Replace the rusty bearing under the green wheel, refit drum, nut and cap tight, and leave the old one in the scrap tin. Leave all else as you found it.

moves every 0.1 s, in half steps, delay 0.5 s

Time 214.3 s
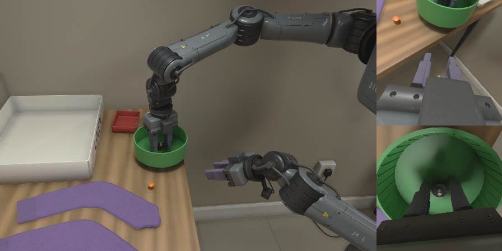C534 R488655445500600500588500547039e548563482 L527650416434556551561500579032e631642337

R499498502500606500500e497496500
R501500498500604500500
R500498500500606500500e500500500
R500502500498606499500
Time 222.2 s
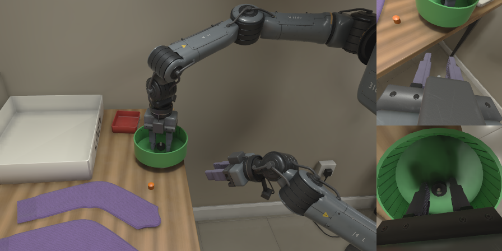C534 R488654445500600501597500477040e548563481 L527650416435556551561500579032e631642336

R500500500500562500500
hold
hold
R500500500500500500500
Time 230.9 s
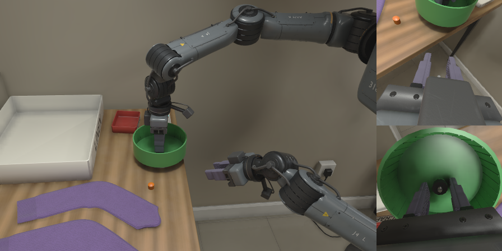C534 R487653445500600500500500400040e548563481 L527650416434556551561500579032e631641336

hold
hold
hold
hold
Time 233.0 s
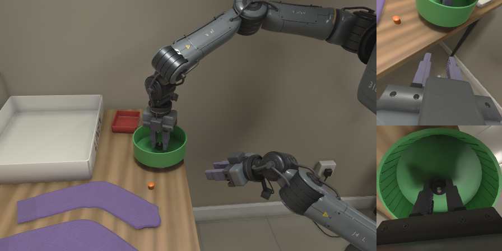C534 R487653445500600500599500487027e548555479 L527650416434556551561500579032e631642336

R502508501500396500500e499502502
R500508500500396500500e498504499
R500508500500396500500e500506497
R502508501500396500500e500504500
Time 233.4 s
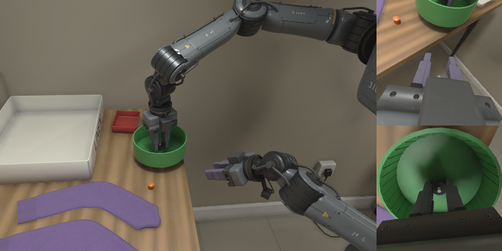C534 R487653445500600500580500560027e548555479 L527650416434556551561500579032e631642336

R503508500500396500500e500504500
R503508500500396500500e500508500
R503508500500396500500e500508500
R503508500500396500500e500502500
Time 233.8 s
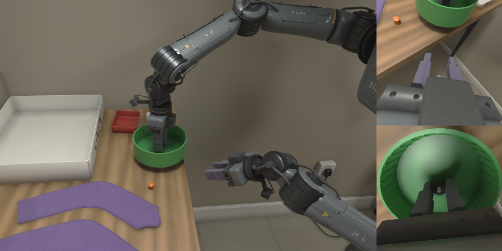C534 R487653445500600500515500599027e548555479 L527650416434556551561500579032e631641336

R503508500500396500500e500500500
R503508500500396500500e500502500
R503508500500404500500
R503508500500440500500
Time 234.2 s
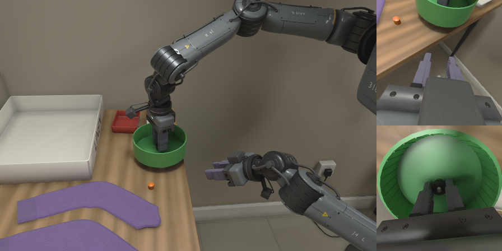C534 R487653445500600500441500581027e548556479 L527650416434556551561500579032e631642336

R502508501500478500500
hold
hold
R501494498
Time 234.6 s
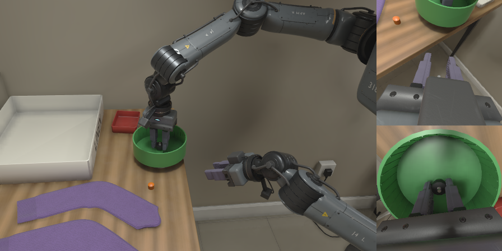C534 R487653445500600500401500515027e548555479 L527650416434556551561500579032e631642336

R501480498
R498470499
R498470499
R500480500
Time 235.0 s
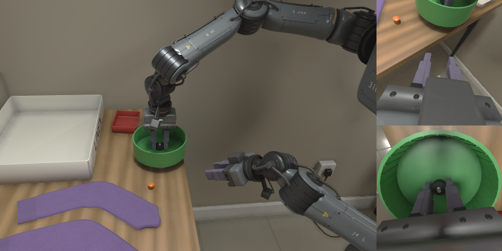C534 R487653445500600500401500489027e548554479 L527650416434556551561500579032e631642336

hold
hold
hold
R499480492498502509500
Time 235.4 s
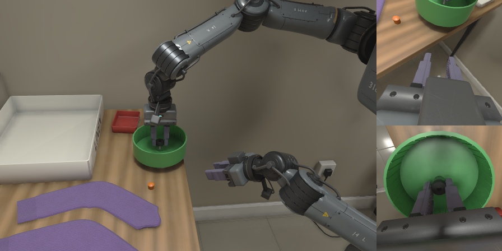C534 R487648445500600500401500489027e549552479 L527650416434556551561500579032e631642336

R500458480494504518500
R507450455488512531500
R516458427482520539500
R527476407484524528500
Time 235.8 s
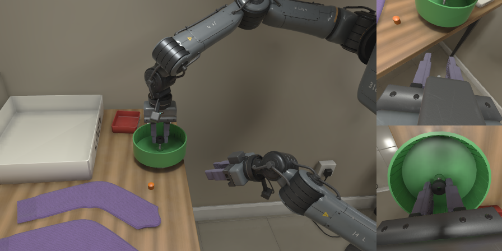C534 R488646445500600500401500489027e549550480 L527650416434556551561500579032e631642336

R533500402488526509500
R534530407497524488500
R534552420504522472500
R532572439509518466500
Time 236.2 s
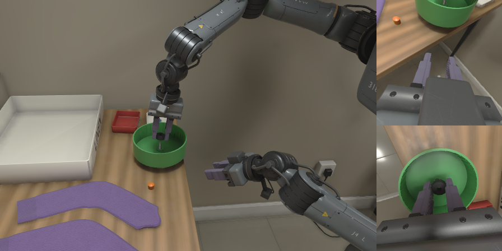C534 R489638438482598494402482496027e551545488 L527650416434556551561500579032e631642336

R528584458510512467500
R516576479506506479500
R505560494502502491500
R499542502
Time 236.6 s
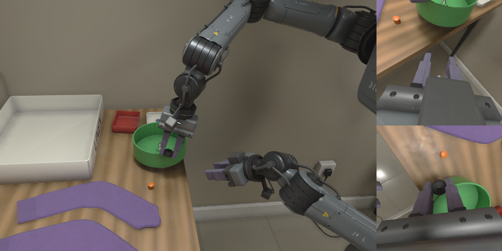C534 R496641417479598493403481516027e550546483 L527650416434556551561500579032e631642336

R499528502501500498500
R500512500
hold
hold
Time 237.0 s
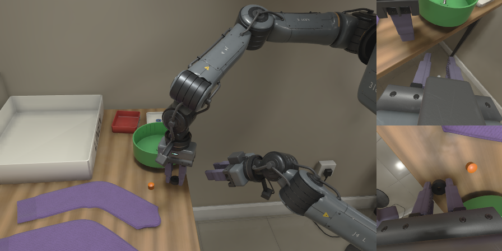C534 R501657410499600499403499523027e549559461 L527650416434556551561500579032e631642336

hold
R500502500500500500514
hold
hold
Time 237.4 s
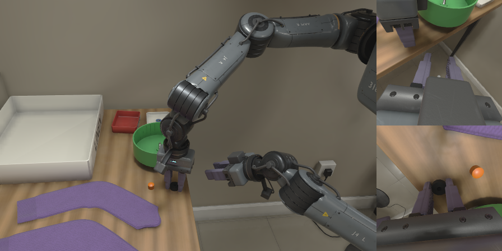C534 R501662410500600500403500523027e550563458 L527650416434556551561500579032e631642336

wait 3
R500488500
R500468500
R499446507499508504500
R496426518500520510500
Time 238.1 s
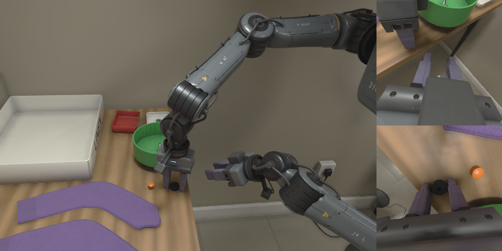C534 R501662410500600500403500523041e550563458 L527650416434556551561500579032e631642336

R496418538499540514500
R497424553498560519500e502448582
R497438566497574520500e507452582
R496452570494580521500e510460571
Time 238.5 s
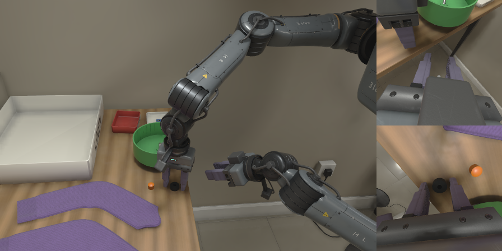C534 R501657410499600500403499524041e549559461 L527650416434556551561500579032e631642336

R496464573492584519500e514464564
R498472574491584518500
R499480573489584517489e513490555
R501486574488584516500e514484547
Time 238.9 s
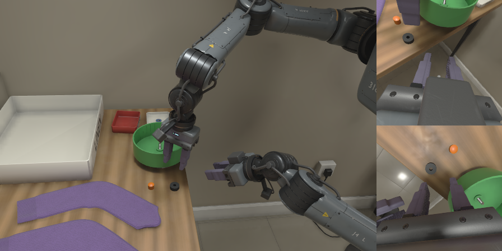C534 R500642417488599500414490550041e549551474 L527650416434556551561500579032e631642336

R499492576488584516500e514488544
R499498576487582513500e513488535
R502506572489580511500e510492526
R503512571491580511500e507502521
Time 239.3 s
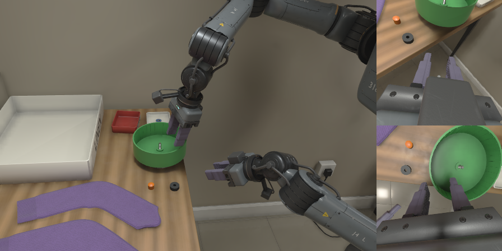C534 R499633433475597506462484591041e551543489 L527650416435556551561500579032e631642336

R504520556494564508500e503502510
R503530532498536503500e498502496
R500526513500514500500e496504492
hold
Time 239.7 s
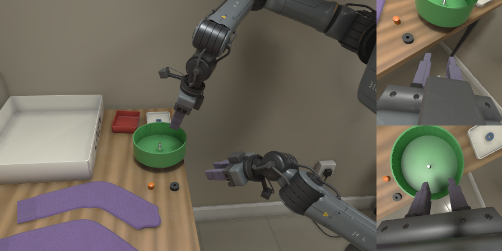C534 R499631450471595514525493597030e554541499 L527650416434556551561500579032e631641336

R500502500500502500500
hold
hold
R498520499
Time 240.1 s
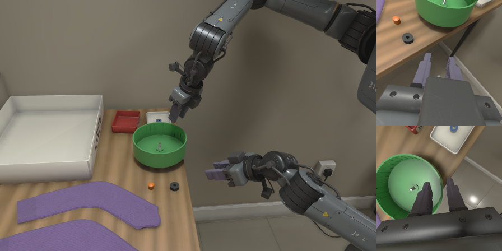C534 R499636462474594522565500576030e555541501 L527650416434556551561500579032e631642336

R498542499498498499500
R501550498
R500548500500500500500
R502538501
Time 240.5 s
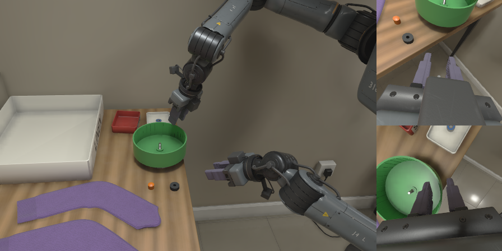C534 R499637462474594523567500574030e554541500 L527650416434556551561500579032e631642336

R500526500
R500512500
R500504500
hold
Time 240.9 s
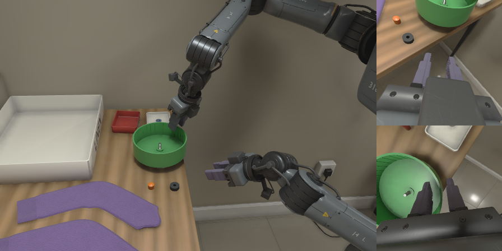C534 R499645462475594522567500574030e553546500 L527650416434556551561500579032e631642336

R500500500500500500471
hold
hold
hold
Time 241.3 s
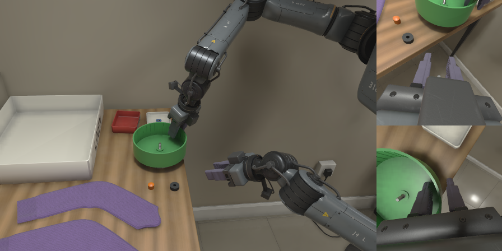C534 R499651462475594523567500574030e552549499 L527650416434556551561500579032e631642336

hold
hold
hold
hold
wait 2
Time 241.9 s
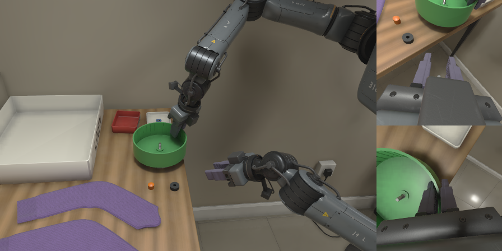C534 R499651462475594523567500574008e552549499 L527650416434556551561500579032e631642336

R500480500
R498458499
R497444490500498500500
R499442479498492499500
R500456444498480499500e500470474
R501476414498472499500e491480453
R500490396497466498500e489490443
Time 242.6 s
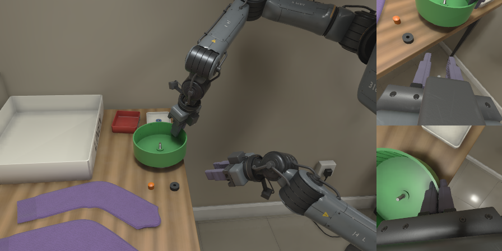C534 R499649462475594523567500574007e552548499 L527650416434556551561500579032e631642336

R499498393497466498500
R501502397497466500500
R501506397497464500500
R501510397499464502500
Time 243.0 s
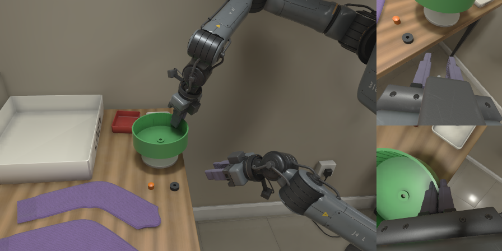C534 R499638456474594521561499579007e553542497 L527650416434556551561500579032e631642336

R500512396499466502500
R501518397498466503500e499510433
R501524402498466503500
R500534409499468504500
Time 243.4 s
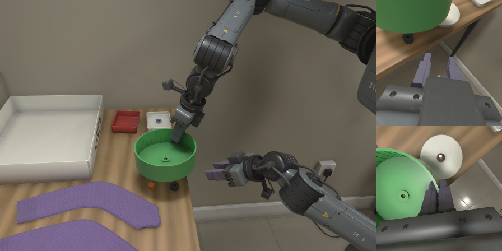C534 R500637433471595512539500592007e551541484 L527650416434556551561500579032e631642336

R500542419499474504500
R501546447499484502500
R502546478499492502500
R501536496
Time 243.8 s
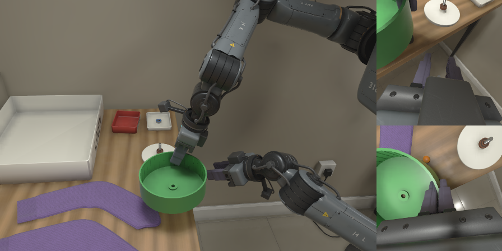C534 R501640410468595504513500599007e550544469 L527650416434556551561500579032e631642336

R499524502
R500512500
R500504500
hold
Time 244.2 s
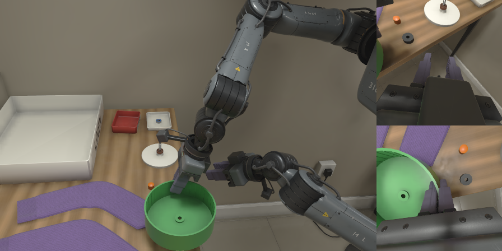C534 R501649393467594498493500600007e551551456 L527650416434556551561500579032e631642336

R499500502
R499500502500500500523
hold
hold
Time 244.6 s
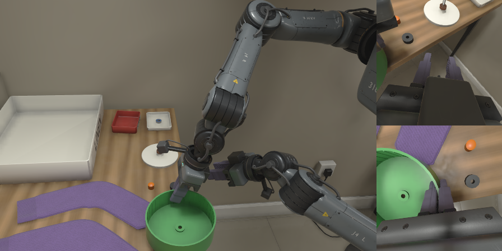C534 R501655393466594497492500600007e551555455 L527650416434556551561500579032e631642336

R500500500
hold
hold
R500496500
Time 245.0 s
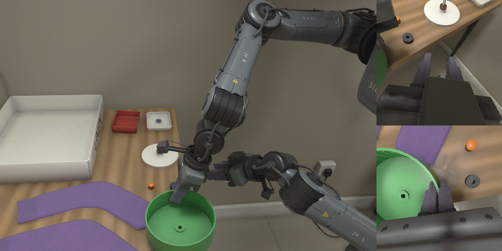C534 R501655393466594497492501600007e551555455 L527650416434556551561500579032e631642336

R500478500
R500456500
R499440502500502500500
R496436512494510501500e501458521
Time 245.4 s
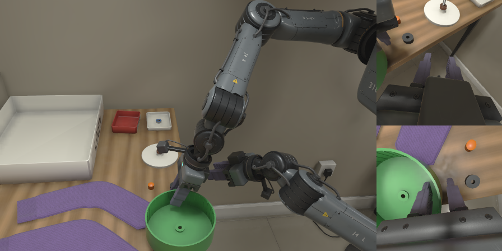C534 R501655393466594497492501600030e551555455 L527650416434556551561500579032e631642336

R486446540482540501500
R478462574468570498500 L498500503500500500540
R473478593465584493500 L482498516500498503540
R472486595464588487504 L465492531504496505540
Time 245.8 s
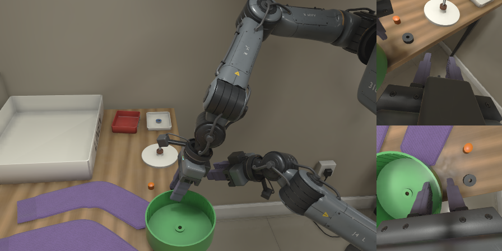C534 R501649393466594497492501600030e551552456 L527650416434556551561500579032e631642336

R474492592469590481500e502516575 L447490542507496508540
R477496591474590478500e504514556 L431486553507494511526
R478500590480590474500e504518544 L426484559507492511500
R480506591485588471500e501514521 L425484561509492512500
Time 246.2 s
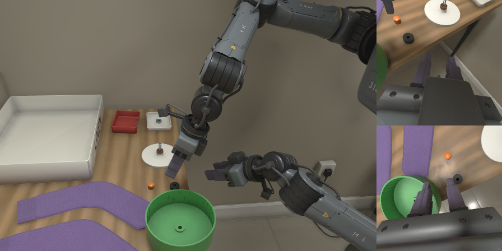C534 R498638404465593494529517594030e550546468 L526650416434556551561500579032e631642336

R482512588492586468500e498506493 L428486560509492512500
R486518580497580468500e495500468 L433486554509492512500
R491526554501556476500e494508462 L447488542505494509500
R495530526503528487500 L465494529502496507500
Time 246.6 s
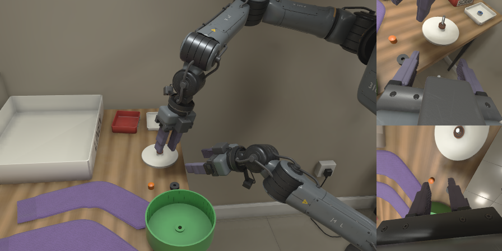C534 R491637427477597494588523541034e549551488 L511647428428548550557500582075e620639346

R500524510502510494500 L485498513
R502508501 L498500503502500501500
hold
hold
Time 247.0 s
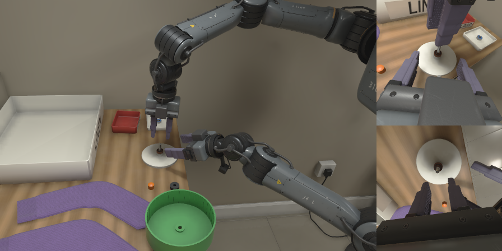C534 R488640443496600498599504489034e549551486 L498644439422540549553500585075e612635355

R499510502 L488508506
R500522500 L477520510
R500538500 L473534512
R498548499500502500500 L476544512
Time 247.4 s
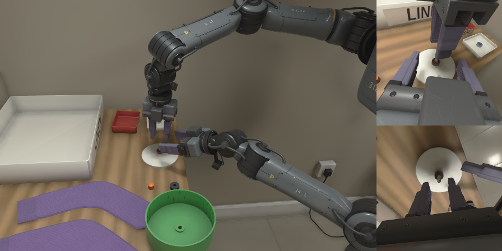C534 R488644445500600500598500481034e548554481 L495644441421537548552500585075e608633359

R500546500 L488540506
R500536500 L499532502
R500526500 L501526498
R500520500 L500520500
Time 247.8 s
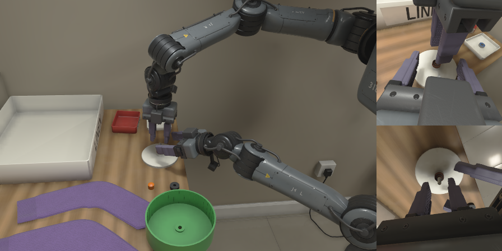C534 R487647445500600500598500481034e548556481 L491647443421537549552500585075e607632360

R500512500 L502518501
R500504500 L503518500
L508524496
R503500500500500500466 L511530493
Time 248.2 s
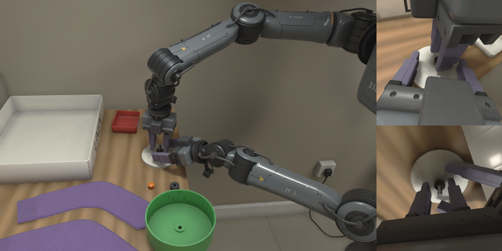C534 R487656445500600500598500480034e548561480 L489655444421537548552500585075e605631364

L511532493
L508532493
hold
hold
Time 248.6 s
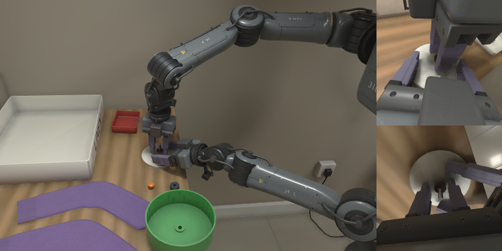C534 R487658445500600500598500480034e548563479 L488657444420536549552500585075e605631364

hold
hold
hold
R498494499 L511536493
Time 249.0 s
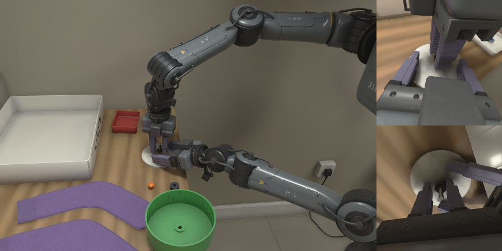C534 R487658445500600500598500480023e548563479 L488657444420534549552500585075e606631364

R496486499500494500500 L511540493
R494484501502462501500 L509542492
R494484501502428501500
R496484499500414500500
R496484499499412502500
R498484499499410502500 L509542492493500489500
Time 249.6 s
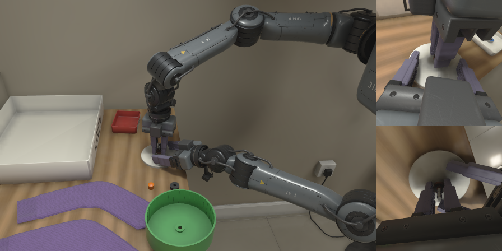C534 R487658445500600500598500481021e548563479 L489657444420533549552500585075e606631364

R497484500499410502500e503480500
R498486499500412500500e498492503
R498486499500418500500e499498502
R500488500499448502500
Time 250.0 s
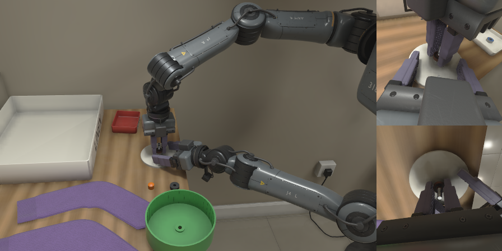C534 R487657445501600500595499532021e548561477 L489657444419533550552500585075e607632364

R498488499499482502500
hold
R500490500
L506542492
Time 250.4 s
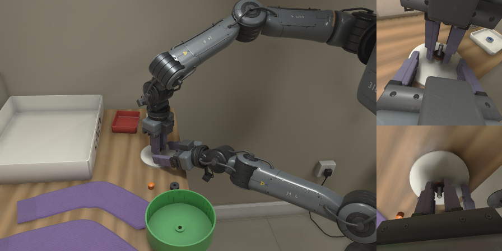C534 R487657445501600500554499584021e548559477 L489657444420533550553500585075e607632364

hold
R497486500
R494484501500508500500
R494482501502544501500
R496482499502582501500
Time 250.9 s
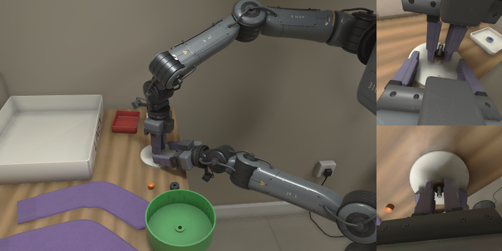C534 R487656445500600500540500591021e548559477 L489657444420533550553500585075e607632364

R496482499499598502500
R498482499499602502500
R500484500500604500500
R500484500500602500500e499494502
R501486498500600500500e499488502
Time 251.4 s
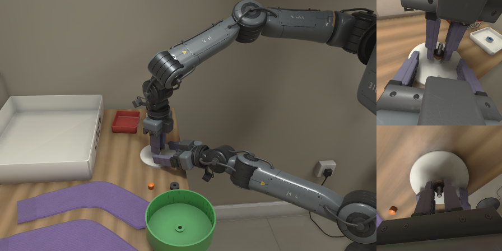C534 R486656445501600500553499585021e548560477 L489657444420533550553500585075e607632364

R501486498500602500500e499490502
R501486498500602500500e499490502
R501486498500602500500e502490501
R501486498500602500500e502492501
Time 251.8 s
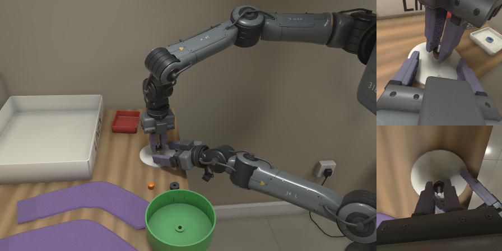C534 R486655445500600500597500525021e548564478 L489657444420533550553500585075e606632364

R500488500500602500500e499496502
R500488500500600500500e499494502
R501488498500588500500e499494502
R501488498500522500500e500486500
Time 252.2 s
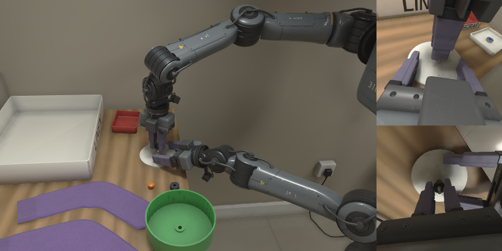C534 R486654445500600500587500451021e548562478 L489657444420533550553500585075e606631364

R500488500500450500500
R500488500500418500500
R500488500499410502500
R501488498499410502500
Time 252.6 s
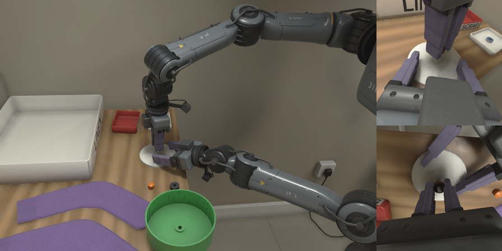C534 R486653445501600500528500404021e548562478 L489657444420533550553500585075e607632364

R501488498500410500500
R500488500500410500500
R501488498500418500500
R501488498502450501500
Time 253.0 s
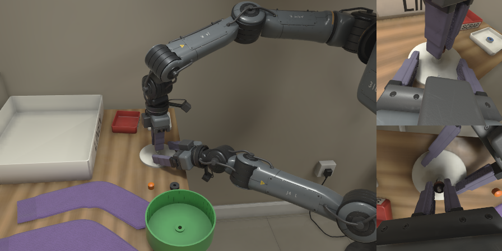C534 R486652445501600500544500410021e548560477 L489657444420533550553500585075e606631364

R501490498502482501500
hold
hold
R497486500
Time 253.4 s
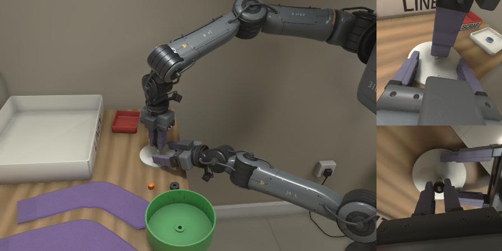C534 R486652445500600500591499459021e548556477 L489657444420533550553500585075e606631364

R496484499498494499500
R494480501500462500500e500494500
R494480501499430502500e502494501
R497482500499416502500e502488504
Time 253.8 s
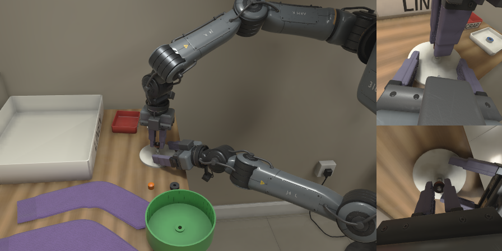C534 R486651445500600501598500480021e548555477 L489657444420533550553500585075e606631364

R500484500500412500500e500492503
R500484500500410500500e500492503
R502494501500412500500e500496503
R510506500501432498500
